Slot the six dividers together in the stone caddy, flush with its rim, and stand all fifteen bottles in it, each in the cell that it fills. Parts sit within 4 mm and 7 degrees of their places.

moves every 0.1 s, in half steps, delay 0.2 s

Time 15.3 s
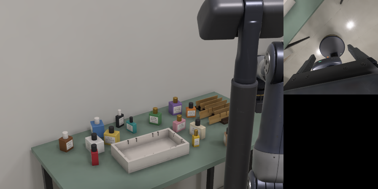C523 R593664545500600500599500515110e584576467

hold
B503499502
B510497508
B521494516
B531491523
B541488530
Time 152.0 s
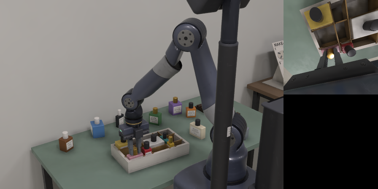C523 R489709585500600500587500549022e538584565

R501498501
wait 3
R501500499500500500510
R501500499500500500507
hold
R501498501
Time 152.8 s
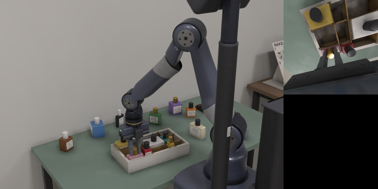C523 R489709585501600500587500549029e538584565

R501494501
R503484500
R503470500
R503456500
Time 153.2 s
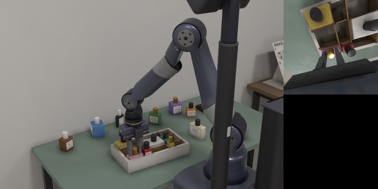C523 R489708585501600500587500549029e539583565

R507450507
R525460523500498500500
R546474541500496500508
R567484560500496500500
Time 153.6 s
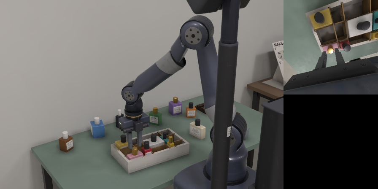C523 R490698586500600500587500549029e547580562

R582490573500494500500
R589494581500494500500
R590498582501494499500
R592500584501492499500
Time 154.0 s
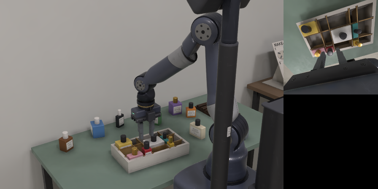C523 R506695599500600499585501552037e557578564

R590500582501492499500
R591502581501494499500
R590504582501494499500
R592506584501492499500
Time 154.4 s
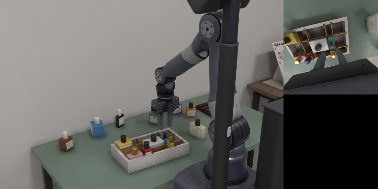C523 R526695617500600499582501557037e562578568

R592506584501492499500
R586510578501494499500
R580512573501494499500
R566514561503494497500
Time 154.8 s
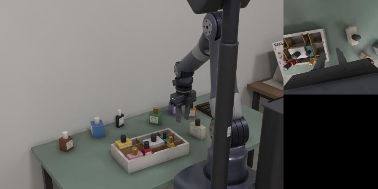C523 R546696634499600499579501561037e565580578

R554516548
R533514529501498499500
R516512515
R506506505
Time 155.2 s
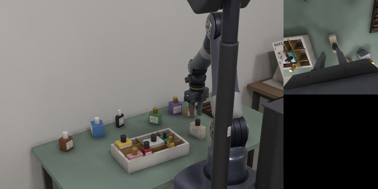C523 R560700646500600500577500563037e568583586

R501502501
hold
hold
hold
R500508500
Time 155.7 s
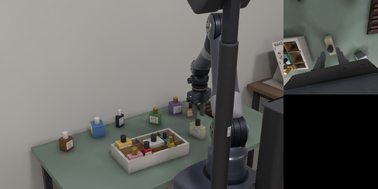C523 R561701647500600500577500564037e568583587

R500520500
R500530500
R500534500
R500530500
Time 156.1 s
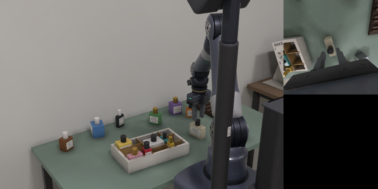C523 R561705647501600500577500564037e568585590

R500520500
R501510499
hold
hold
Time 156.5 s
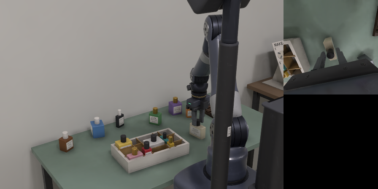C523 R561710648501600500577500564037e567586594

R501498499500500500463
hold
R500500500
hold
hold
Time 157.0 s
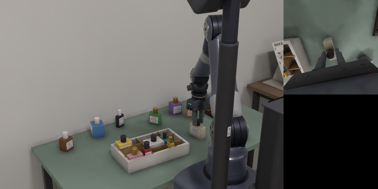C523 R561710647501600500577500564023e567586593

hold
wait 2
R501484499
R498466496500498500500
R489438488500490500500
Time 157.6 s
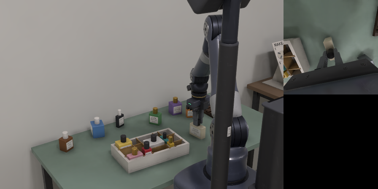C523 R561709647501600500577500564022e567586593

R477414474500480500500
R460408454500464500500
R445416438500450500500
R436434427499444501500
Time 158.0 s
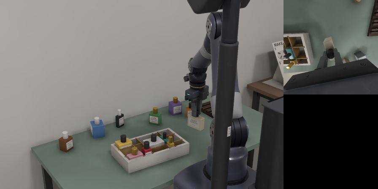C523 R556692642501600500566499575022e568580577

R433450422499440501500
R431462421500438500500
R433474422500438500500
R432482423497438500500
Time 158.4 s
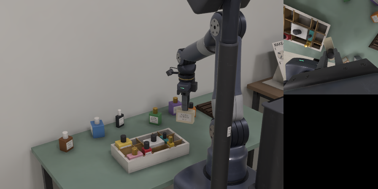C523 R540680626501600501527499596022e569576560

R432490423497438500500
R432502423499438501500
R433512425499440501500
R444528437499450501500
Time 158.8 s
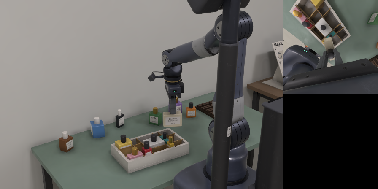C523 R525678609501600501480499598022e572576553

R457544452499462501500
R476556473499478501500
R492562491
R500550500
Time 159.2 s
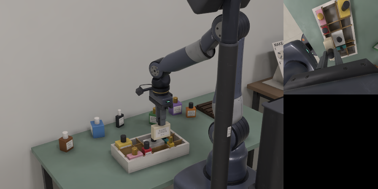C523 R515688599500600501452499588022e567576556

R501532501500500500500
hold
hold
R501500499
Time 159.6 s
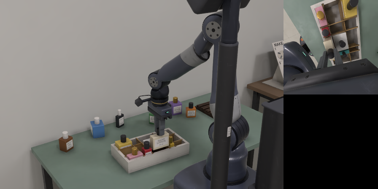C523 R515694599500600501452500588022e562577560

hold
R501500501
R501504501
R501508501
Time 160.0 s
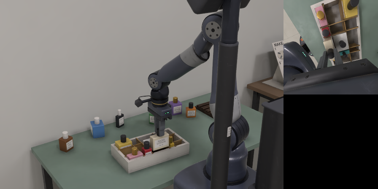C523 R515695599500600501452500588022e562577560

R501510501
R501510501
R501508499
R501508499
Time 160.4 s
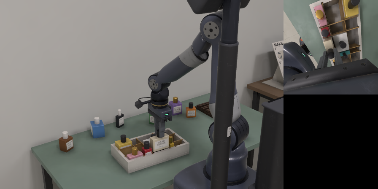C523 R515697599500600501452500588022e560577561

R501510501
R501510501
R500510500
R500510500
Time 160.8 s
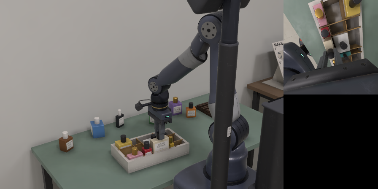C523 R515700599500600501452500588022e559578563

R503510500
R503510500
R501510501
R500510500
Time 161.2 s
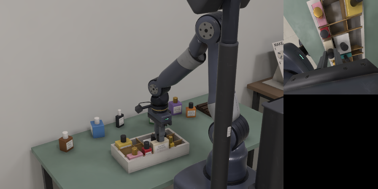C523 R515702599500600501452499588022e557578564

R501510499
R503510500
R501508501
R501510501
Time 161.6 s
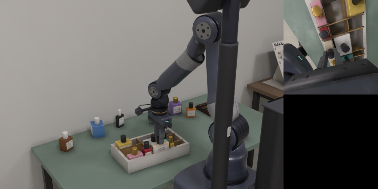C523 R515704599500600501452500588022e555579566

R500508500
R500506500
hold
R503502500
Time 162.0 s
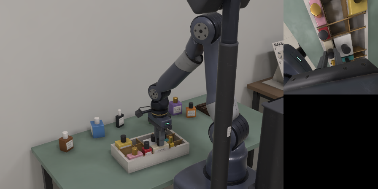C523 R515706599500600501452500588022e553579567

hold
hold
R501498501
hold
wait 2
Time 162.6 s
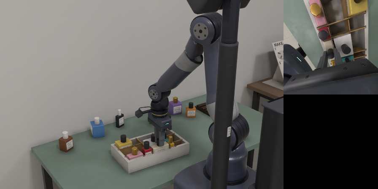C523 R515706599500600501452500588022e554579567

R501500499500500500510
R501500499500500500507
hold
hold
R501498501
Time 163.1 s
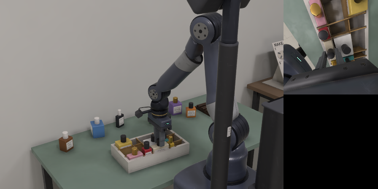C523 R515706599500600501452500588029e553579567

R501488501
R501476501
R502466504
R501460514
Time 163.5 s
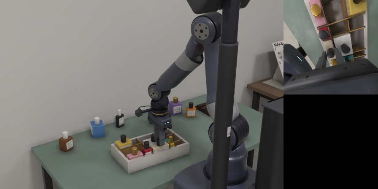C523 R515704599500600501452500588029e555579565

R500466543500502500500
R497474572500506500508
R499480595500506500500
R497484609500506500500
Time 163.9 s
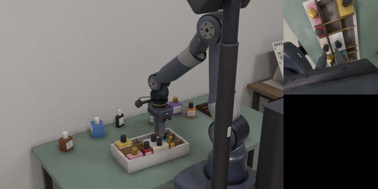C523 R514696608500600501454500589029e558578566

R497490615501508499500
R496496616501508499500
R496498616500508500500
R497500618500506500500
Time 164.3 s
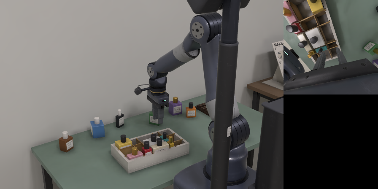C523 R514694633501600500458500591037e553582579

R497504615503506500500
R497508615503508500500
R496510611501508501500
R496514604500506500500
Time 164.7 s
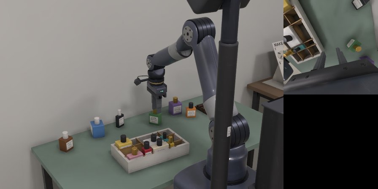C523 R514695658501600500463500593037e548591595

R498516587500504500500
R498518565501504501500
R500516540
R500516521503502500500
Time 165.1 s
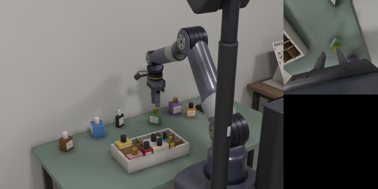C523 R514699678500600499467501594037e545602609

hold
R500502500
hold
hold
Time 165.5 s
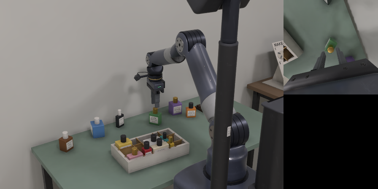C523 R514701681501600500468500595037e545604611

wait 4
R501506499
R501518499
R501530499
R501534499
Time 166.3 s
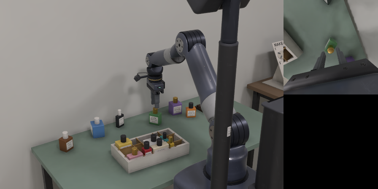C523 R514703681501600500468500595037e544605612

R501528499
R501518499
R501508499
hold
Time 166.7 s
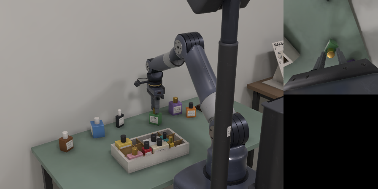C523 R514709681501600500468500595037e543608614

hold
R501498499500500500463
hold
hold
hold
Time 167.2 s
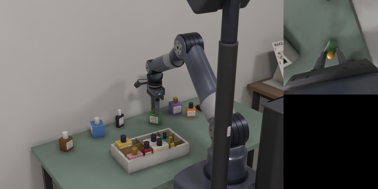C523 R514710681501600500468500595028e543608614

hold
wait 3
R503486497
R501468496
R499440483500502500500
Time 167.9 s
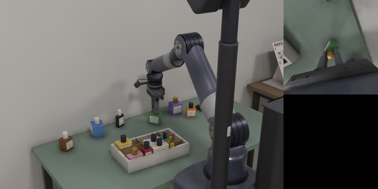C523 R514710681501600500468500595023e543607614

R495422466500506500500
R489416440500514500500
R485424417500520500500
R481438401500522500500
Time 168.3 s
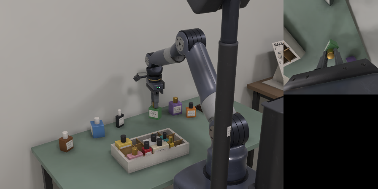C523 R512696675501600501471500596023e546598604

R479450394499522501500
R479462388497524500500
R479472385499526499500
R477480384500526500500
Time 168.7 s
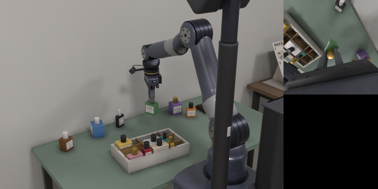C523 R507683654500600501488499599023e549587587

R479488382499526501500
R479498382497526500500
R477510384499526499500
R478524389500524500500
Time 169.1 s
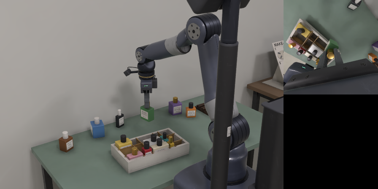C523 R502680628501600501508499600023e552581572

R481538403499522501500
R487548427499516501500
R493550454499510501500
R497540479497506500500
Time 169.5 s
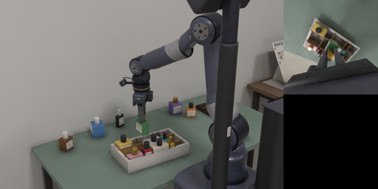C523 R496686606501600501525499597023e552579565

R500526494
R500512500500500500500
hold
hold
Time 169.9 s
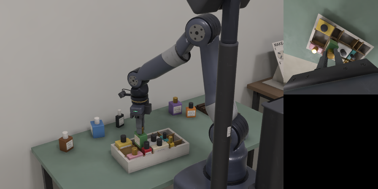C523 R495694602501600500528500596023e549581567

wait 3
R501498501
hold
R501500501
hold
hold
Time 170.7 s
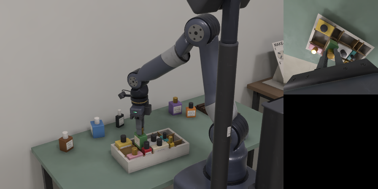C523 R495695602501600500528500596023e549581567

hold
R503502500
R503508500500498500500
R501510501
R501510501
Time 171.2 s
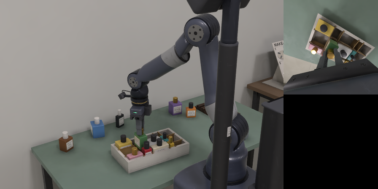C523 R495696602501600500528500596023e548581567

R503510500
R503510500
R503510500
R503510500
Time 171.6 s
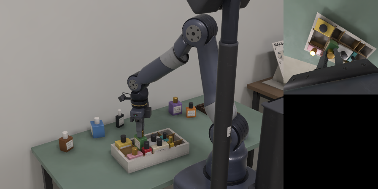C523 R495698602501600500527500596023e547581568

R501508499
R500508500
R501510501
R501510501
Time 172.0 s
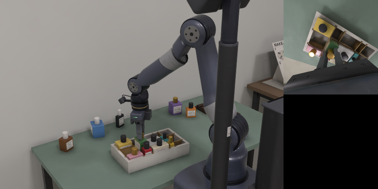C523 R495701602501600500527500596023e545582569

R503510500
R501510499
R500508500
R501508501
